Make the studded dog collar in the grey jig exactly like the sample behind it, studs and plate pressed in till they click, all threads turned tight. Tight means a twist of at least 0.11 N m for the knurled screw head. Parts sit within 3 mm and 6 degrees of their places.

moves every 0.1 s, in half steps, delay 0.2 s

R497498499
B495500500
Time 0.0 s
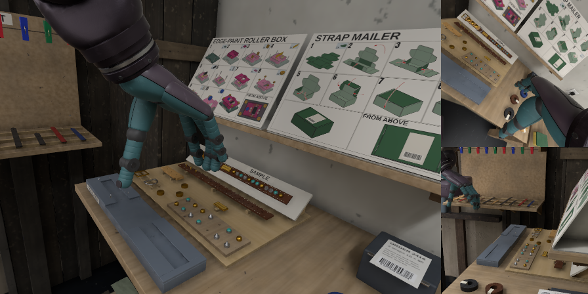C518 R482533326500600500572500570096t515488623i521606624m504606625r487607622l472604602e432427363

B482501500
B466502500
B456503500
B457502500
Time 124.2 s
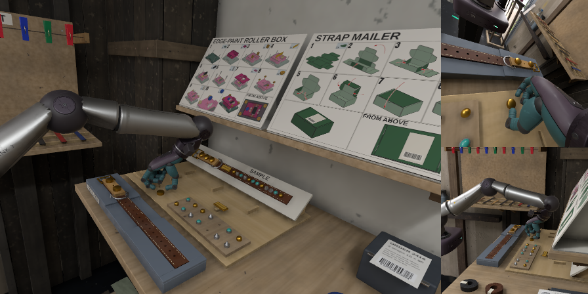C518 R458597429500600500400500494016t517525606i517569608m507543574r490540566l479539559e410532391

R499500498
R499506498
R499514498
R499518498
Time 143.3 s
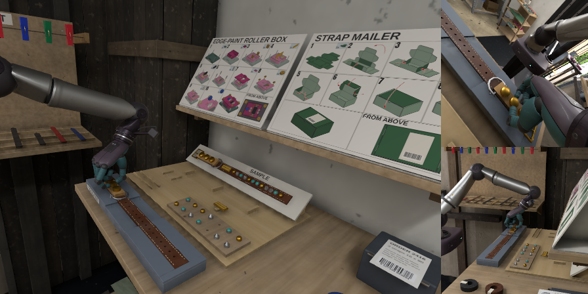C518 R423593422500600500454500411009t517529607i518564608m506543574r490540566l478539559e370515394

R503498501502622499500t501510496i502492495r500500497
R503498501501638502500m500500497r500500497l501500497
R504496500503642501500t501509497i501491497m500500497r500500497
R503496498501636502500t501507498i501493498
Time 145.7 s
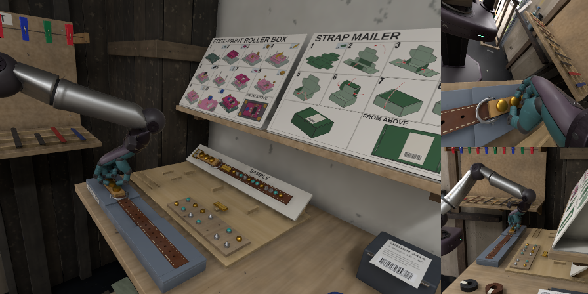C518 R423593423501600500400501503008t517530606i518564608m506543570r490540562l479540556e375514392

R496498498500380500500t500499499
R497498495500364500500
R497500495500360500500
R498498494500366500500i500501500m500500501r500500501l500500501
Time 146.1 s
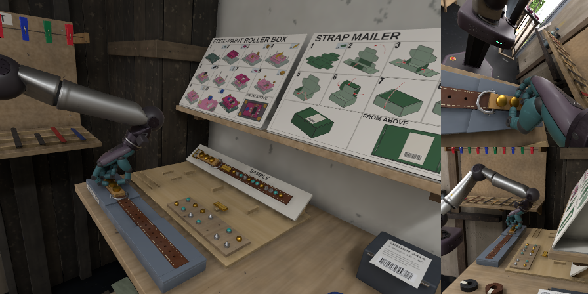C518 R423593423501600500408501461012t517527606i518565607m506543570r490540563l479539556e375515393

R498498497497404499500
R501496497497446499500
R501498497
hold
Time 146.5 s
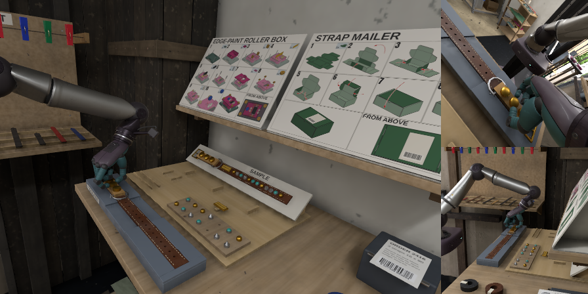C518 R423593422500600500454501411012t517528606i518566607m506543571r490540564l478539557e369515394

Rt500500501m500500501r500500501l501500501
Ri499500501m500500502r500500502
Rt501504501i500496501m500500503l500500502
Rt500505500
R501500497500526500500t501503500i501495500l500500501
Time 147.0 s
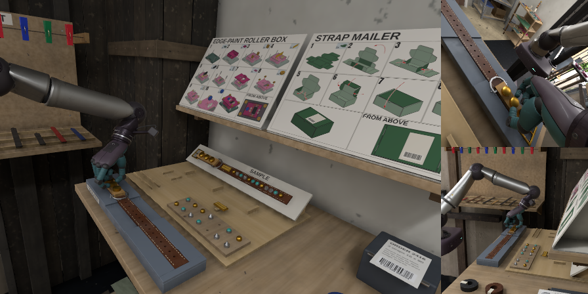C518 R423592422500600500458500409012t517527606i518566607m506543572r490540565l479539558e368515394

R502500499502568499500t500501499i500498499m500501500
R502500499503610501500t501505497i501495497m500500498r500501498l501500498
R503500501503632501500t501509496i501492496m500500497r500500497
R503498501501640502500i501492496m500500497r500500497l501500497
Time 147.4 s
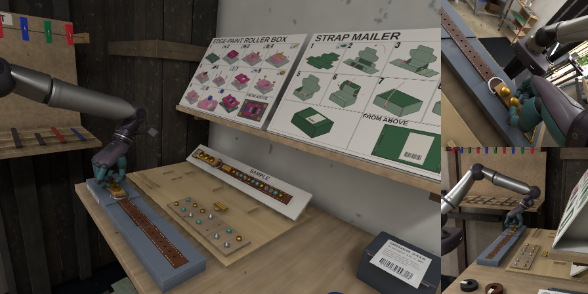C518 R423593422501600500447500415009t517529607i518563608m506543574r490540566l478539559e370516394

R503498501501642502500t501510496i501491496m500500497r500500497
R503496501501618502500t501505498i501496498m500500499r500500499e502484484
R502496499501576502500t500499500i500500501m500500502r500500502l500500501
R499498498501510502500t500497500i500502500r500500502
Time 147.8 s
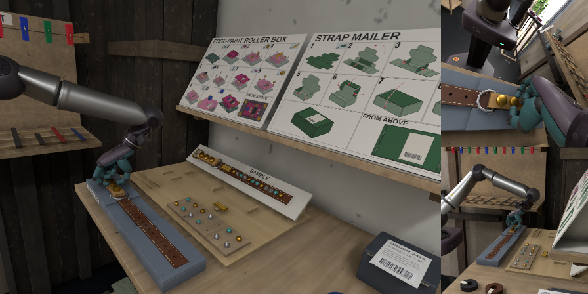C518 R423593423501600500403501476008t517530606i518563607m506543571r490540562l479539556e375515393

R498498497502442499500
R498498497502394499500i500501499l500500501
R498498497500368500500
R497498495498360501500
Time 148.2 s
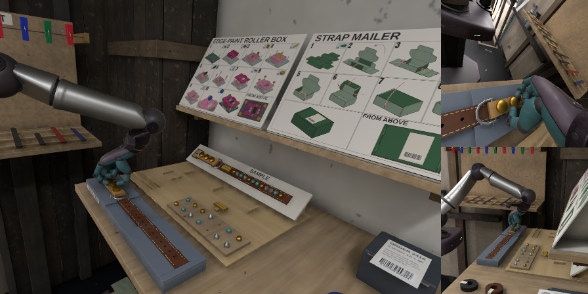C518 R423593423500600500400500496012t517528606i518565607m506543572r490540564l479539557e375515393

R498498494498358501500i500501500
R500498496497382499500t500505501i500496501m500500502r500500502l500500502
R500498496499426498500
R501498497499490498500t500502500i500495500
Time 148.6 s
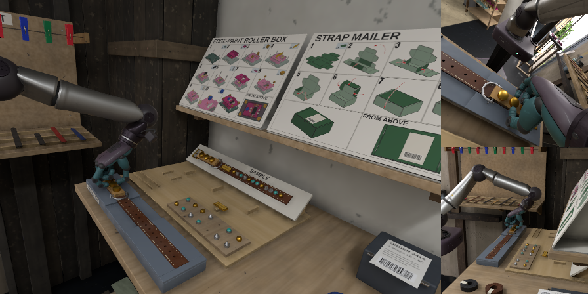C518 R423593422500600501431501428012t517527606i518565607m506543572r490540564l479539558e372516395

R499500498500558500500t500502498i500497498
R502500499500606500500t500506496i501494496m500500497r500500498l501500497
R503500501501632502500t501510495i502492495r500500497
R503498501501640502500t501509496m500500497r500500497
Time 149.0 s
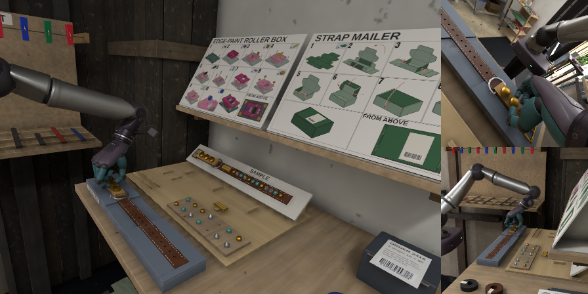C518 R423593422501600500447501415010t517529607i518563608m506543574r490540566l478539560e369516394

R503496501501642502500t502510496i502491496m500500497r500500497l501500497
R503496501501618502500t501505498i500495498m500500499r500500499l500500499
R502496499501576502500t500499500i499500500m500500502r500500502l500500501
R501496497503512501500t500497500i500502500m500500502r500500502
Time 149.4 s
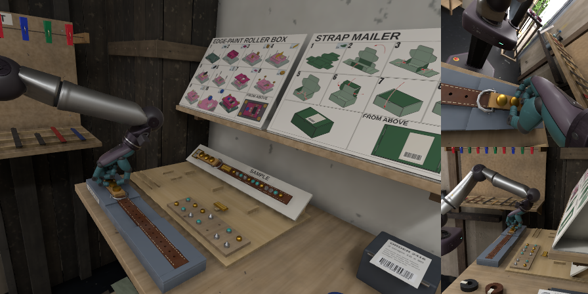C518 R423593423501600500403501476008t517530606i519563607m507543570r490540562l479539556e375516394

R498498497502444499500i500502500
R498498497502394499500
R498500497500368500500
R497498495498360501500i500501500m500500501r500500501l500500501
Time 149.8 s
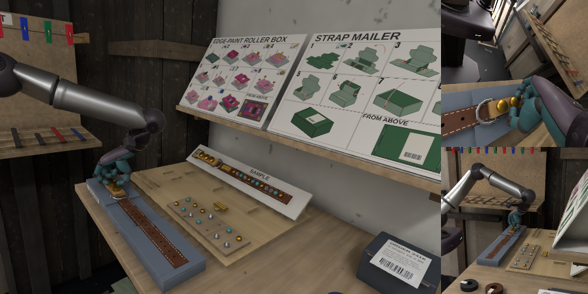C518 R423593423501600500400501496012t517528606i518565608m507543572r490540564l479539557e375514392

R498498494497358499500
R497498495497382499500t500505500i500495500m500500503r500501502l500500502
R500498496499426498500i500495500
R501498497500492500500t501500500i500499499m500500501
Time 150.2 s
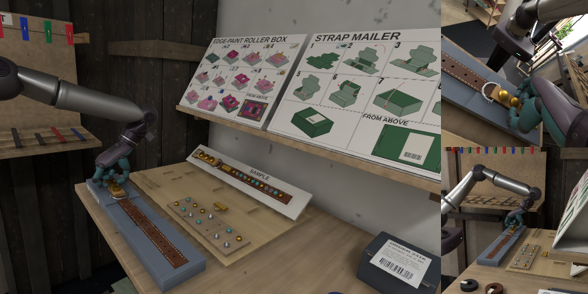C518 R423593422500600501431501428013t517527606i518566608m507543572r491540564l479539558e372516394

R503500498500558500500t500502498i501496497m500500499
R504500500500606500500t500506497i501493496m500500497r499500497l500500498
R503498501500630500500t501509496i502492496m500500497l501500497e535510506
R503496501501640502500m500500497r500500497
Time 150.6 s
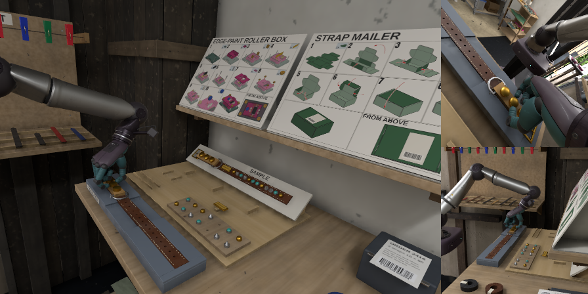C518 R423593422500600500446501416011t517528607i518565607m507543574r491541566l479539559e370515394

R503496501501644502500t502509497i501493497m500500497r500500497l501501497
R503496498501620502500t501504499i500496499m500500499r500500499l500500499
R501496497501578502500t500499500i500499500m500500502r500500501l500500501
R499498498501512502500t499498500i500501500
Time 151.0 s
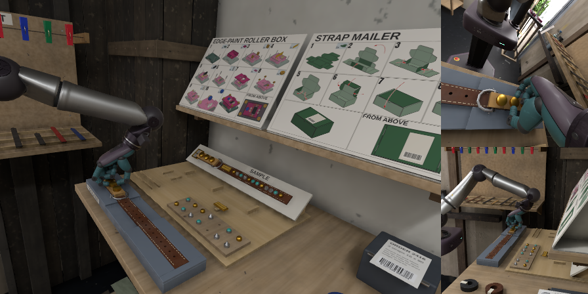C518 R423593423501600500403501475008t517530606i518563607m507543570r490540562l479540556e375516394

R498498497502444499500
R498498497500394500500l500500501
R498498497500370500500
R498498497498362501500i500500499
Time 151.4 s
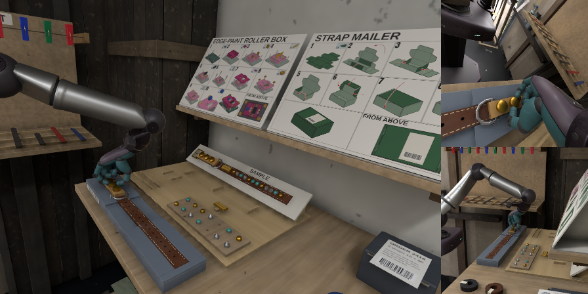C518 R423593423500600500400500496011t516528606i518564607m507543572r490540563l479539557e375515393

R497498495500360500500t500500499
R497498495500382500500t501503499i500498500m500500502r500500503l500500502
R498498497500426500500t502507498i501494499m500500499r500501500l501500500
R501498497497490499500t502510497i501492497m500500497r500500497l501501498
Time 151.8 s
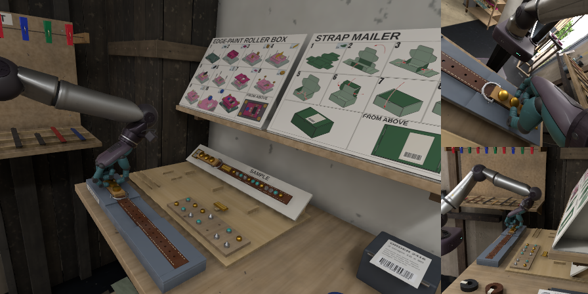C518 R423593422500600501431501428011t516528606i518565606m507543572r490540563l478539557e372516395

R502500499499558498500r500500497
R502500499500606500500t500507498i501493498m500500497r500500497l500500498
R503500501501632502500t500506498i501494498m500500497r500500497l500500498
R503500501501640502500t501507498i501493498m500500497l500500498
